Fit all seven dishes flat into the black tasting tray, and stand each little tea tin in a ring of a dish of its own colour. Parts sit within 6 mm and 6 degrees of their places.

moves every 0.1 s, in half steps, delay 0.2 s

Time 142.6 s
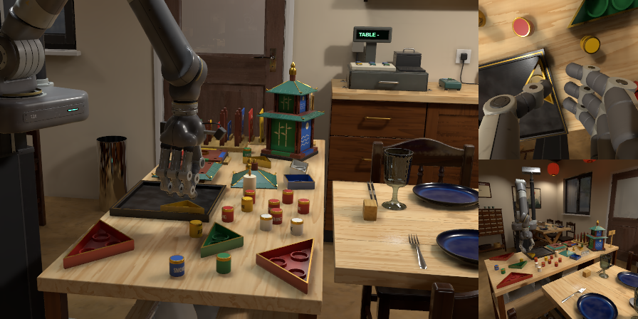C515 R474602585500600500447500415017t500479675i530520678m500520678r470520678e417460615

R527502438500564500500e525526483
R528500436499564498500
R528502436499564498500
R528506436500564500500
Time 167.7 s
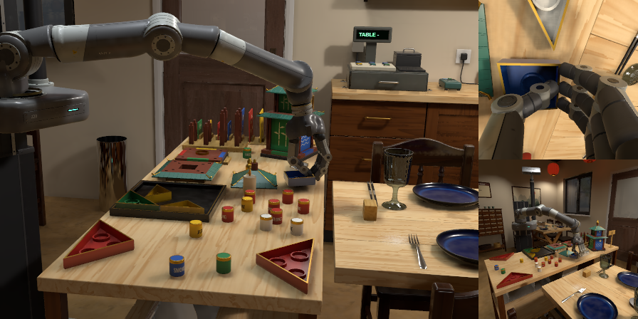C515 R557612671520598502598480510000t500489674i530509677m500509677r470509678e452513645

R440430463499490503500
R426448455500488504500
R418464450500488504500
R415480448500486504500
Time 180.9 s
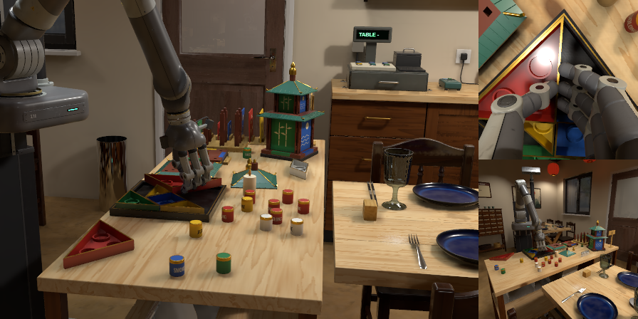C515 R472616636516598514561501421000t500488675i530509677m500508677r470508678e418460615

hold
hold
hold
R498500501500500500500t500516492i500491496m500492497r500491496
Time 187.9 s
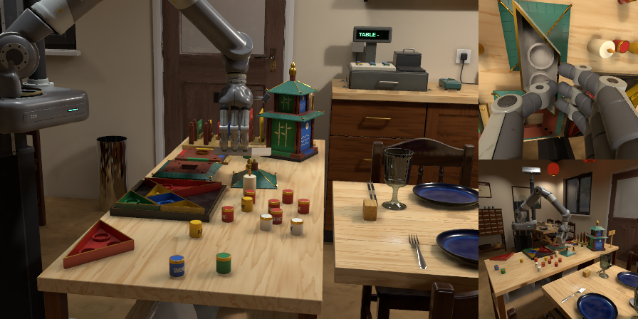C515 R496597672497598478483478404000t500488675i530508677m500508677r470507677e425467665

R416498458502568499500e471464478
R415498457502566499500
R412498456503566501500
R410498455503566501500
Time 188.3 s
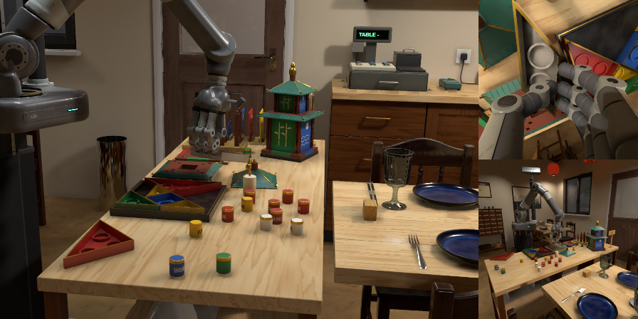C515 R477597664488598485436481425000t500488675i530508677m500508677r470507677e417459661

R408500456500564500500
R407500454500562500500
R407500454502560499500
R406504453500558500500
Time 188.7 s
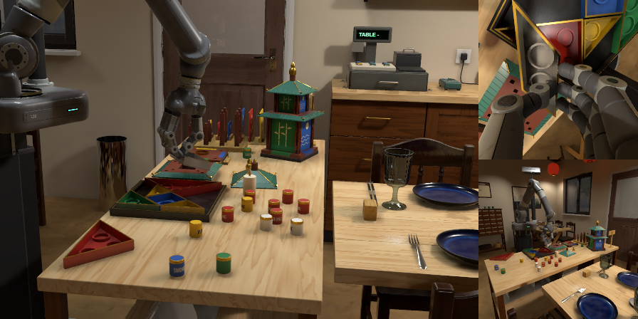C515 R456597654483598494408482465000t500488675i530508677m500508677r470507677e408450656

R413518458500552500500
R426536464500544500500e498498508
R449546476500532500500e520514527
R475548489500520500500t500527484r500489496e534526527
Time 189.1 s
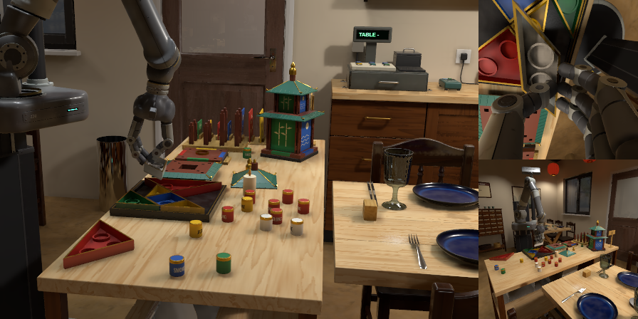C515 R437602645483599501402483505000t500488675i530508677m500508677r470507677e402447653

R493536495498510501500
hold
R500500500
hold
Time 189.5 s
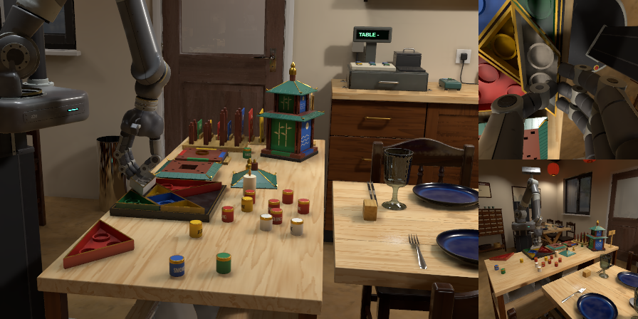C515 R433609644483599502403483515000t500488675i530508677m500508677r470508678e408451657

hold
R498502501500500488500e488492500
R494506501500498472500
R492512498498498473500
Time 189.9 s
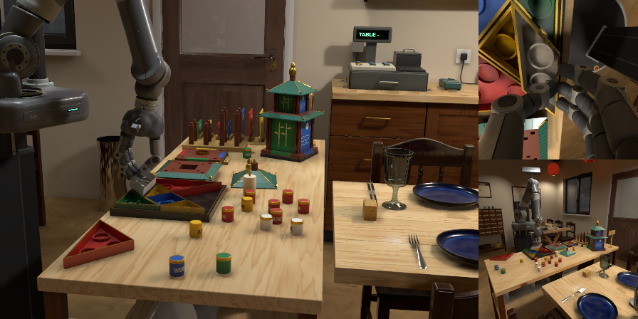C515 R434609644487599503402486514000t500488675i530508677m500508677r470508678e407450657

R495518496
R500522500
R501520502
R500514500
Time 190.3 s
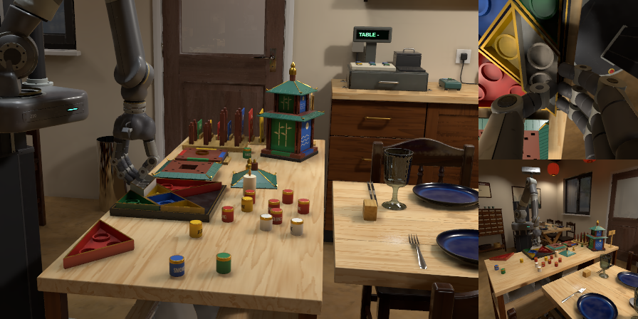C515 R433614644498600502401498514000t500488675i530508677m500508677r470508678e408450652

R499510498
R498506501
hold
hold
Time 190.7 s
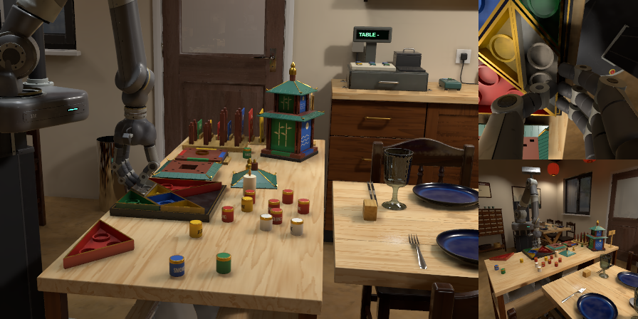C515 R433616644498600502401498514000t500488675i530508677m500508677r470508678e411451651

R500500500t500520490i500491496m500493497r500492497
R500502500t500506497i500497499m500498499r500497499
Rt500499500i500501500m500501500r500501500
Rt500498500i500502500m500502500r500502500
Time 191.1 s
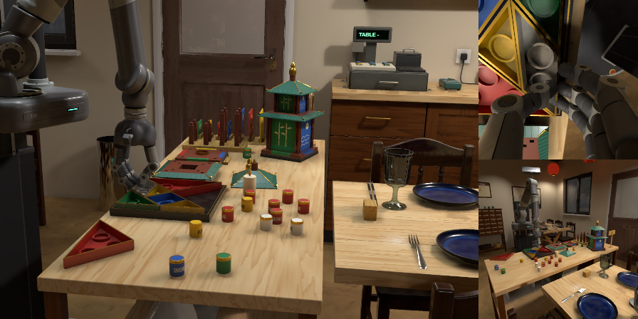C515 R433616644498600502401498513000t500487675i530508677m500508677r470508678e411451651

Rt500497500i500504500m500503500r500504500
R500494500t500496500i500505500m500505500r500505500
R499472498t500492499i500509500m500508500r500509500
R498448492t500495500i500507501m500507501r500508500
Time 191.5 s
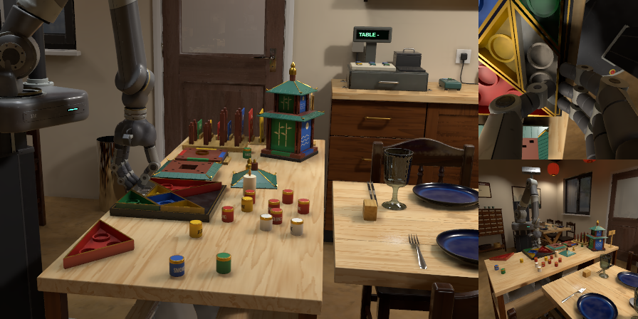C515 R433616644498600502401498514004t500484676i530512677m500511677r470511678e410451651

R492438463i500505501m500506501
R491444429
R491466404500498500500
R489488393i500501500
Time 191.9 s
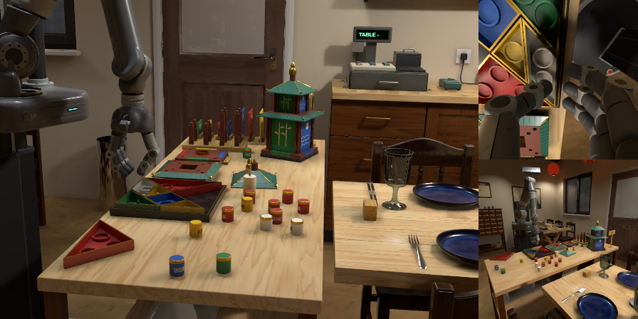C515 R432604636499600502401498513016t500479676i530518678m500519678r470519678e397444650

R487498390
R487500390497498499500
R487500390
R486502391
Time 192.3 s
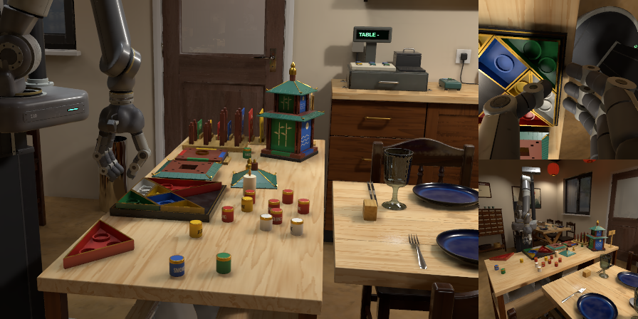C515 R429602612499600502401499512017t500479676i530519678m500519678r470519678e398443638

R487502392497498499500
R488500391
R488500391
R487500392
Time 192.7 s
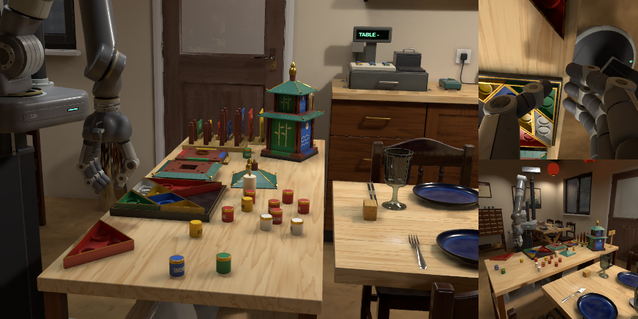C515 R425602587500600501401500510017t500479676i530519678m500519678r470519678e401446626

R487500392497498499500
R488504394
R489516400
R490530414
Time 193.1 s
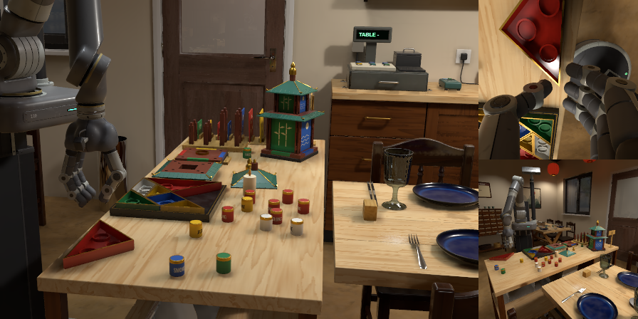C515 R422602563500600501400500509017t500479676i530519678m500519678r470519678e403450613

R494542446
R497546479499498498500
R500528496
hold
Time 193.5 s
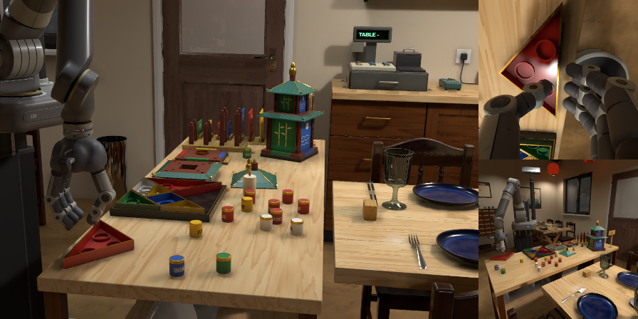C515 R420611550500600501400500509017t500479676i530519678m500519678r470519678e407458601

hold
hold
hold
R500516500t500505500i500495500m500496500r500495500
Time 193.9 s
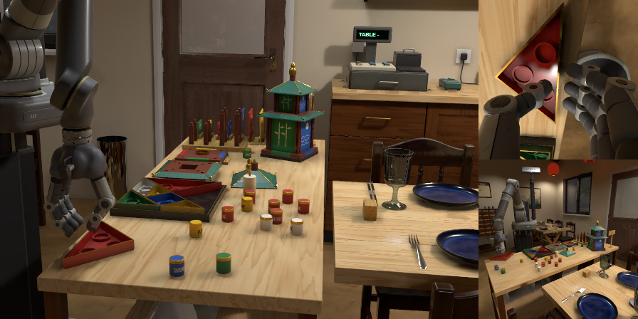C515 R420612550500600500400500509017t500479676i530519678m500519678r470519678e408459600

R498528501498500501500
R500530500i500495500m500496500
R500526500t500505500i500495500m500496500r500495500
R498518501t500505500i500495500m500496500r500495500
